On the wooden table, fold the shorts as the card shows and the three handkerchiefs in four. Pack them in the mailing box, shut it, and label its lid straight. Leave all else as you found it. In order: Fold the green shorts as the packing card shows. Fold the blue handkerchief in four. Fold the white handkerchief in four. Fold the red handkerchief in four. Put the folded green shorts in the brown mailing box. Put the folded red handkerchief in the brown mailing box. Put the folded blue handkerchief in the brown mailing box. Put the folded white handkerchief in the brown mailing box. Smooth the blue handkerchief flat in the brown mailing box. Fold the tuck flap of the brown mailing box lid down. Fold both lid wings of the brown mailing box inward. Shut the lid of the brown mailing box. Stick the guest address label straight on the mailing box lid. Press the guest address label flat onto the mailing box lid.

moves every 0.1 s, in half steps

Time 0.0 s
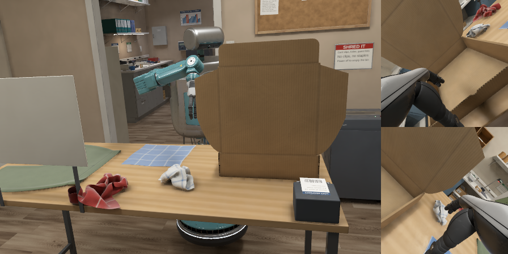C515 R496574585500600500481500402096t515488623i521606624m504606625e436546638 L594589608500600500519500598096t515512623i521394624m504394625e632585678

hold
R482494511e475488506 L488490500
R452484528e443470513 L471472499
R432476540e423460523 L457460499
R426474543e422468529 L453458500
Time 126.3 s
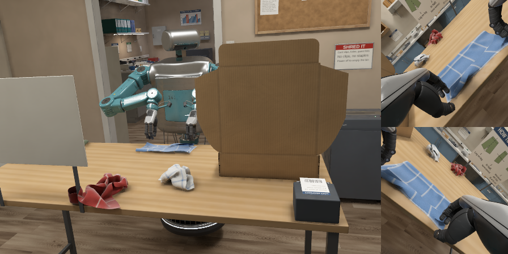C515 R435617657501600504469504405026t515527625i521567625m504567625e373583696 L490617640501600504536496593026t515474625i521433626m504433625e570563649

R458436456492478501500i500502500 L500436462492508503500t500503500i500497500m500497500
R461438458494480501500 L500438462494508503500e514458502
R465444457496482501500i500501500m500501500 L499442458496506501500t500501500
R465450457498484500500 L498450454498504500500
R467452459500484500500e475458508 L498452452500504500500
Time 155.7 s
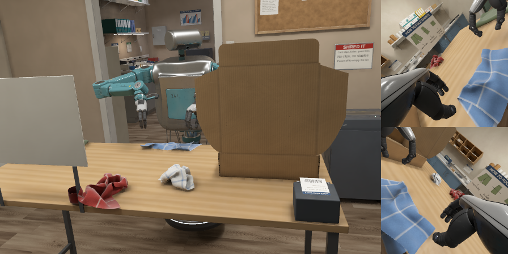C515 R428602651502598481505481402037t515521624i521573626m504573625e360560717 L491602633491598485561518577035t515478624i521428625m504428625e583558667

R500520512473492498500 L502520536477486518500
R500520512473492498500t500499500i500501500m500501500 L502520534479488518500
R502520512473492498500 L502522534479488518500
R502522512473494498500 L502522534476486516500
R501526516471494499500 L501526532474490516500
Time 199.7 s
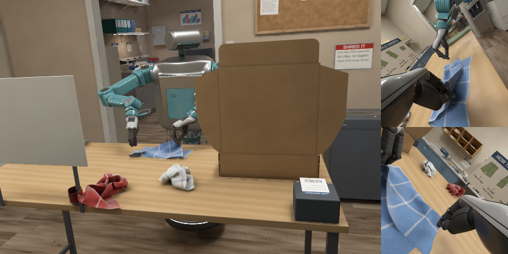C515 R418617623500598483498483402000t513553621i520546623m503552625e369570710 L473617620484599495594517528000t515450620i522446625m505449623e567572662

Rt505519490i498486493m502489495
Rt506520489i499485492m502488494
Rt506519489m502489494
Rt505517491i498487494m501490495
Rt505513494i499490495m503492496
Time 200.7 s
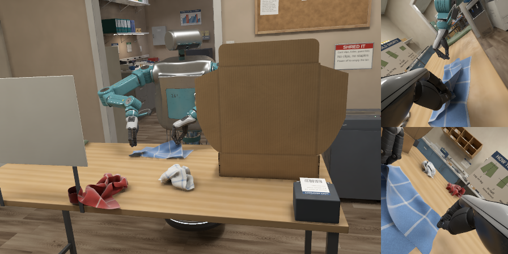C515 R418617623500598483498483402000t512552621i520545623m505553626e369570710 L473617620484599495594517528000t515450620i522446625m505449623e567572662

Rt507523487i499485492m501486493
Rt506524486i498484491
Rt506523487i498485492
Ri498485491
Ri498485492
hold
Rt506523486i498485491
Rt505522488i498486492m497485492
Ri498486492
Rt506525485i498484491m497484491
Rt506524486i498485491
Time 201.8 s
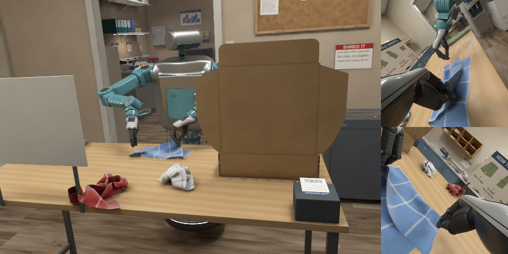C515 R418617623500598483498483402000t513552621i521544623m507555627e369570710 L473617620484599495594517528000t515450620i522446625m505449623e567572662

Rt506523487i498486492
Rt506520489i498488493m502487493
Rt506519490i499489494m503488494
Rt506521489i498488494
Rt507526484i498485491m499484492
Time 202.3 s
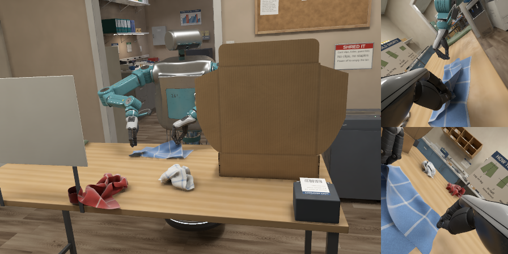C515 R418617623500598483498483402000t512552621i521543623m506554627e369570710 L473617620484599495594517528000t515450620i522446625m505449623e567572662

Rt507524486i498486492m499484492
Rt506521488i498488493m499485492
Rt506523487i498487493
Rt506523486i498486492m497483491
Rt506524486
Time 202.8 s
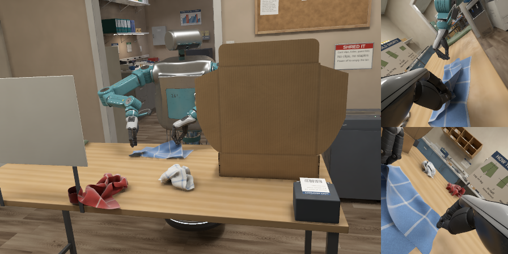C515 R418617623500598483498483402000t512552621i521543622m503555627e369570710 L473617620484599495594517528000t515450620i522446625m505449623e567572662

Rt506521488i498488493m499484491
Rt506511495i499495497m504490495
Rt505514493i499493496m503489494
Rt507526483i498485491m499482490
Rt508526484m500483491
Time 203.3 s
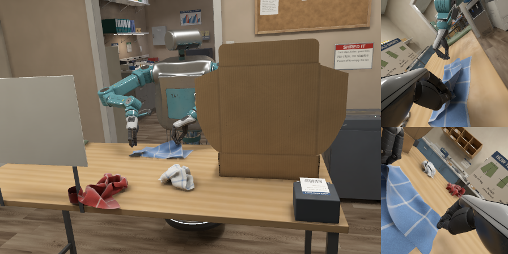C515 R418617623500598483498483402000t511553621i520541621m503555627e369570710 L473617620484599495594517528000t515450620i522446625m505449623e567572662

R504502501t507518490i499491495m501486492
R511504502t505502498i500502500m502492496
R512506502t503484503i501514503m502503498e503498493
R512506502t503487504i501512504m501499499 Le502494498
R514506500504502499500t503482504i501517504m500504499
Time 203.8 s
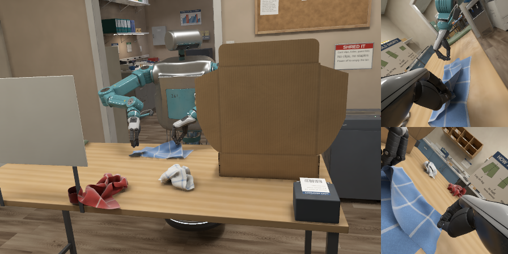C515 R420618623500599483498483402000t512551619i520544621m504557625e369570709 L473617620484599495594517528000t515450620i522446625m505449623e567572662

R514506500510504500500t504485505i501514505m501501500
R514506500514506500500t504479505i501519505m500506500
R516506499514506500500t504488504i500510503m501501500
R516506497514506498500t501491501i500508500m500506500
R514506498512506498500t500489500i500510500m500509500
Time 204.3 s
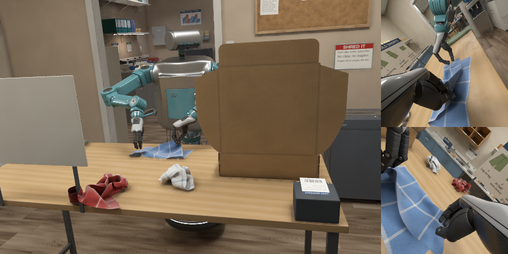C515 R425620624500600495493495400014t515532624i521561625m504562626e374570704 L473617620484599495594517528000t515450620i522446625m505449623e567571661

R510508498508504501500t500485500i500515500m500515500
R504510499
R500510502
R500512502
R500512500
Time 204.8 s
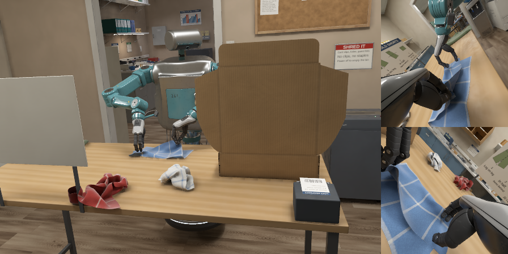C515 R425623624499600498491498400041t515519624i521575625m504576626e376570702 L473617620484599495594517528000t515450620i522446625m505449623e567571661

R500512500
R500508500
hold
hold
R500504500
R500510500
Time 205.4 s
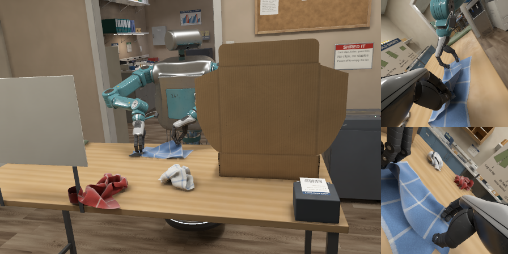C515 R425624624499600498491497400042t515518624i521575625m504576626e377571703 L473617620484599495594517528000t515450620i522446625m505449623e567571661

R500512500
R500512500
R500512500
R500514500
Rt501500500
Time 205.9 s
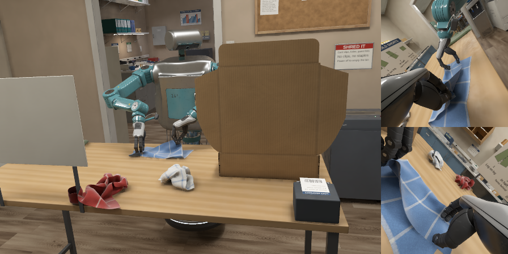C515 R426626624500600497492497400042t514518624i521575625m504576626e377572703 L473617620484599495594517528000t515450620i522446625m505449623e567571661

hold
hold
R498512502498502500500t502501500
Rt502503500i500498500m500497499
R499512504498500500500t502505500i500497500
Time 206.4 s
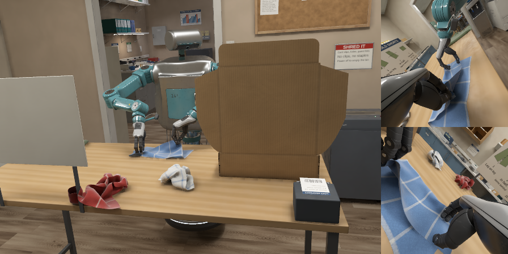C515 R426626624500600497491497400041t514518624i521574625m504574625e377573703 L473617620484599495594517528000t515450620i522446625m505449623e567571661

R499512506498500500500t502515498i500491499m500495499
R499512506t503528493i499483496m500491498
R499512506498500500500t505537487i499477492m500487496
R499510506i499481494m500488497
R499504508498500500500t502513495i500490497m500491498
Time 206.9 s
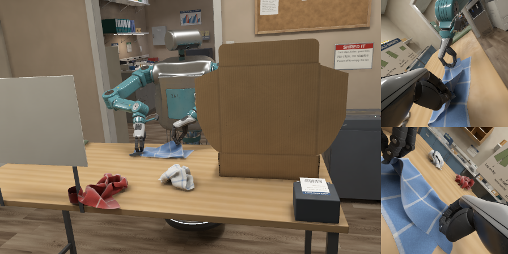C515 R426628625500600496491496400000t517548616i520556621m504560621e376574704 L473617620484599495594517528000t515450620i522446625m505449623e567571661

R499502506498500500500t501504500i500493499m500496501
R499504506498500500500t498482508i501508504m500505504
R501504506496500501500t499486506i501507503
R501504508t499487505i501506503m500503503
R499508508498500500500t499491503i500502501
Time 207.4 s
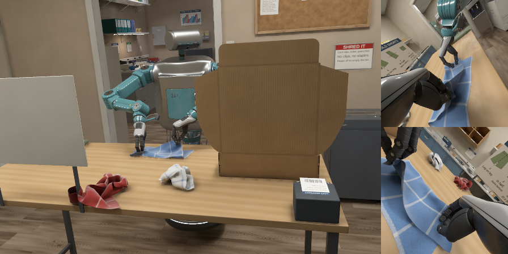C515 R426627626499600493491492401007t516539622i521562625m504562625e375574705 L473617620484599495594517528000t515450620i522446625m505449623e567571661

R499508508496500501500t499494503i500500501m500499501
R500508510494500501500t500498502i500498500
R500510510494500501500t501510497i499491497m500496498
R500510510492500501500t503521491i499482493m500490496
R500510510492500501500t504527485i499479490m500488494
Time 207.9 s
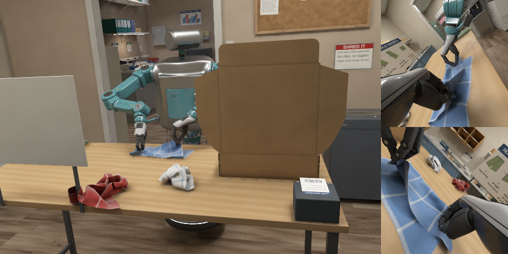C515 R426627628499599487492487401000t516546620i521555623m504558624e374576708 L473617620484599495594517528000t515450620i522446625m505449623e567571661

R499506508492500501500
R501506508t504522487i498481491m501494497e495500505
R501506504498500500500t504520489
Rt500489506i498502502m500502504
Rt500490507i497502503
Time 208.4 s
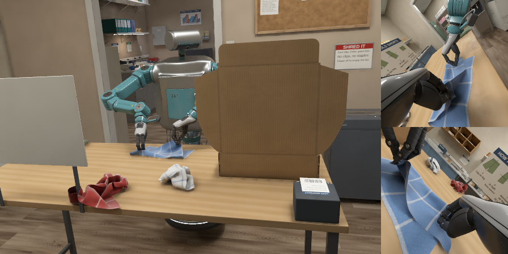C515 R426627629498598482492482402000t515549620i523555624m504553623e372576709 L473617620484599495594517528000t515450620i522446625m505449623e567571661

Rt500492505i497501502m500500503
Rt500497503i499497500m500498501
Rt500499502i500493499m500497501
Rm500496501
Ri499493499m500496500
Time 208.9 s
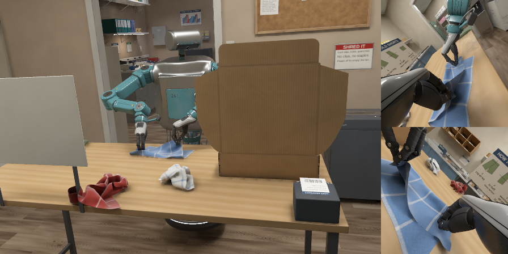C515 R426626629498598482492482402000t514548624i522555627m504551626e372576709 L473617620484599495594517528000t515450620i522446625m505449623e567571661

Ri499492498m500496500
R498512502t502512496i498486495m500493497
Rt504526488i497476490m501489495
R498508502t503523489i497479491m501491495
R498502502t502510496i498490496m501498498
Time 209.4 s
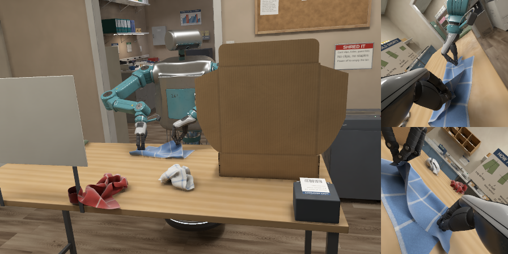C515 R426626629498598482492482402000t514549624i522551626m504548625e373576709 L473617620484599495594517528000t515450620i522446625m505449623e567571661

R498494502t502497500i499501500m500503500
R498486502t502488501i500506500m500510501
R496482503t501493501i500499499m500504500
R494482503t501488501i500506500m500508500
R493482505t500495500i499501499m501502499
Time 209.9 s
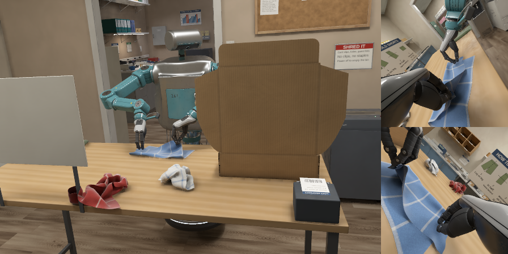C515 R425623630498598483492483402003t515539625i522557626m504556625e371575709 L473617620484599495594517528000t515450620i522446625m505449623e567571661

R493482507t500491500i499507500m500507500
R493484507t500497500i500502499m500502500
R493486507t500493500i500507500m500507500
R493488507t500497500i500503500m500503500
R493488507t500492500i500508500m500508500
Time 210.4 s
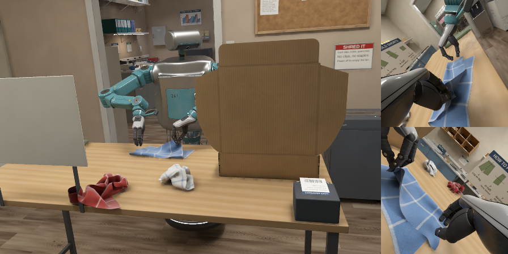C515 R423619632498598483492482402016t515531624i521563625m504563625e369573711 L473617620484599495594517528000t515450620i522446625m505449623e567571661

R495490505t500488500i500512500m500512500
R496496503t500484500i500515500m500516500
hold
Ri500506500m500506500
hold
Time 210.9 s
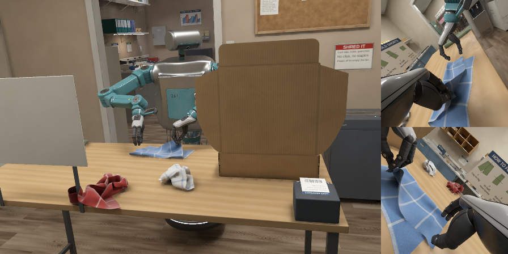C515 R423618632498598483492482402049t515515624i521579625m504579625e368572711 L473617620484599495594517528000t515450620i522446625m505449623e567571661

hold
R498508500506494499500
R498514500512486500500t500501500
R496516501514482500500
R498516500514480500500i500499500m500499500
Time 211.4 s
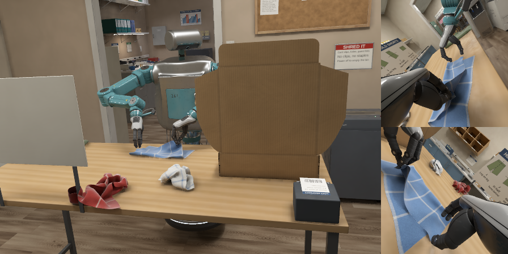C515 R422621633500600491501491400049t515515624i521579625m504579625e368571711 L473617620484599495594517528000t515450620i522446625m505449623e567571661

R496518501514480500500e497484496
R496518503514482500500
hold
R500504500504496499500
hold
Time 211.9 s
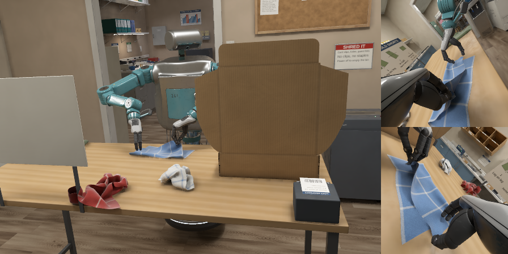C515 R422624633500600499512499401048t515515624i521578626m504578625e367568710 L473617620484599495594517528000t515450620i522446625m505449623e567571661

R500500500500500500500
hold
hold
R500506500
R500510500
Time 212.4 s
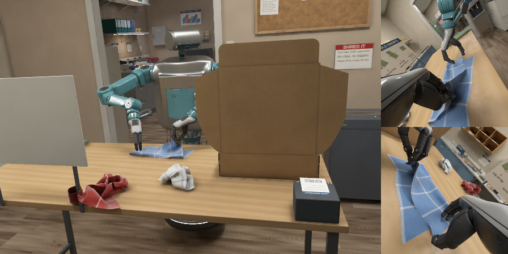C515 R422624633500600499512499401048t515515624i521578626m504578625e367569710 L473617620484599495594517528000t515450620i522446625m505449623e567571661

R500512500
R500512500
R500512500
R500512500
R500512500
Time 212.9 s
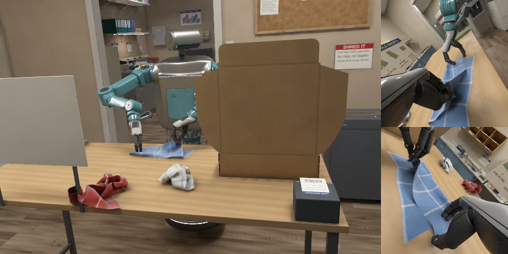C515 R422626633500600498512498401048t515515624i521578625m504578625e368570711 L473617620484599495594517528000t515450620i522446625m505449623e567571661

R500516500
R500518502i500501500
Rt501501500
Rm500501501
Rt501502500
hold
Ri500499500m501500500
R500516500t501508500i500495500m500498500
R500516498500500500500t502516498i500490499m500495499
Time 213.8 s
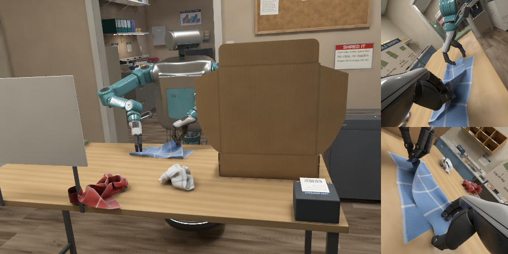C515 R422627633500600498512498401048t514514624i521577625m504577625e368570710 L473617620484599495594517528000t515450620i522446625m505449623e567571661

R499516496t503527495i500484497m500492499
R499516496498500500500t503529493i500484496m500492498
R499516496t503526493i500486496m500491498
R498512498t500507499i500494499m500494500
R498510500500500500500t499495503i500500502m500498502
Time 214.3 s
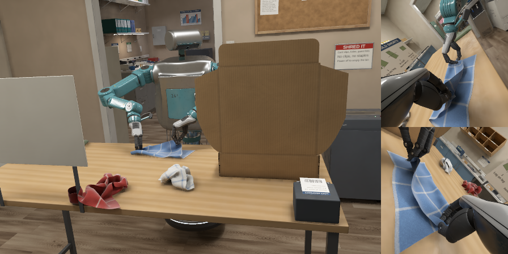C515 R422627631500600497512497401003t517543618i521559622m504565622e369571710 L473617620484599495594517528000t515450620i522446625m505449623e567571661

R498510500t499492504i500502502
R498510498500500500500t499492503i500503502m500500502
R498510498t499494502i500504502
R498512498500502500500t499492503i500506502m500502502
R500512498t499491503
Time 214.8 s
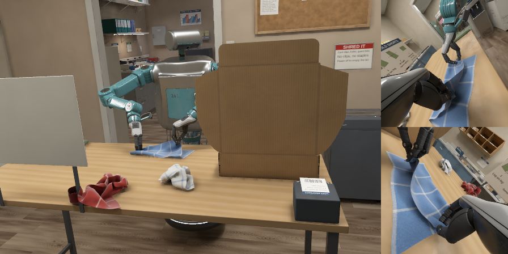C515 R422627631500600495512495401009t516537622i521559624m504563624e369571710 L473617620484599495594517528000t515450620i522446625m505449623e567571661

R500512498500500500500t499491503i500506502
R498514498t499495502i500502501
R498514498500500500500t500500501i500498499m500500501
R497514496498500500500t500508498i500492498m500497499
Rt501517494i500487496m500494498
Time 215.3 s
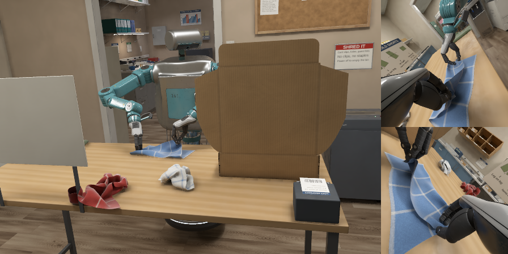C515 R423627630501600494512494401011t516536623i521561624m504563625e369571710 L473617620484599495594517528000t515450620i522446625m505449623e567571661

R497514496498500500500t503526488i499483493m500491496
R499510496498500498500t503522490i499486494m500491497
R500508498496502499500t503524488i499484493m501492497
R497506496t503524488i500483493m501495499
R497506496496500501500t504524487i500481492m500495499
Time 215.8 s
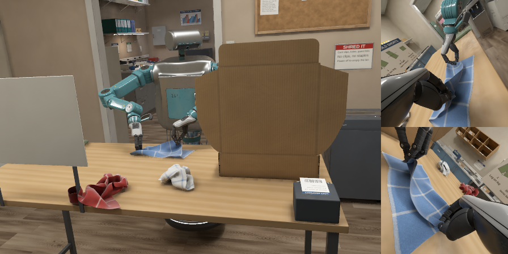C515 R423627629501600491512491401000t516545621i520557623m505555622e369572710 L473617620484599495594517528000t515450620i522446625m505449623e567571661

R499506496494500499500t504525486i499480491m500494498
R500506498492500499500t503525486i497480491m500493497
R500504498492500499500
R500502498492500499500t503525486
Ri497480491m501493497
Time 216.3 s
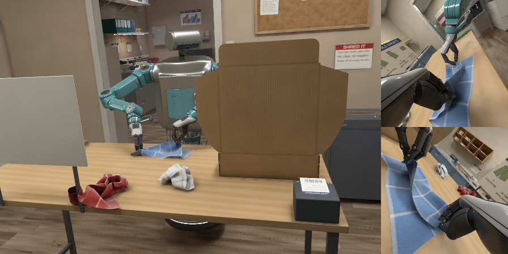C515 R423627628502599484512484402000t515547620i522555623m504554622e368574712 L473617620484599495594517528000t515450620i522446625m505449623e567571661

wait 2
Rt505525486i499479490
Rm500492497
hold
Rt505526486
Rt505526485i498478489
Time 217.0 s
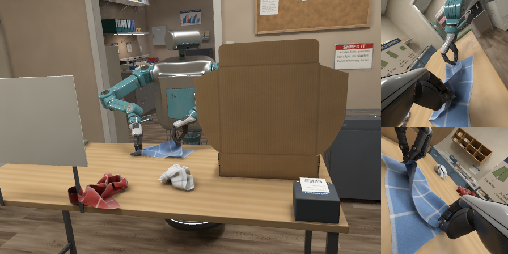C515 R423627627502599483512483402000t515547621i522555624m503554623e368574712 L473617620484599495594517528000t515450620i522446625m505449623e567571661

Rm501491496
Rt505526485
R498504500502500500500 L500500498
R499494496506504499500m502491496 L499494494501502496500
R501482494510506500500t505527485 L496486488503504491500
R503474491510508500500 L495482485502504489500
R503472491510508500500e508472476 L496482487502504488500
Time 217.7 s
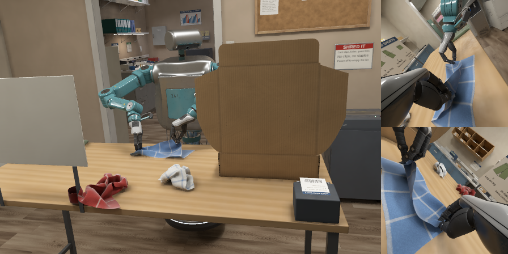C515 R423624627501599489508488401000t515547621i522556625m504554624e370572710 L473615618488599497596512527000t515450620i522447625m505449623e564569659

R503472491512506502500i497477489m501490495e510472476 L496482487502504488500
R503472491512506502500t505527484e513476478 L496482487502504489500
R503472493512508500500 L496484487502504489500
R503470493510508500500 L496484487502506489500
R501470496506506501500 L496484487503506491500
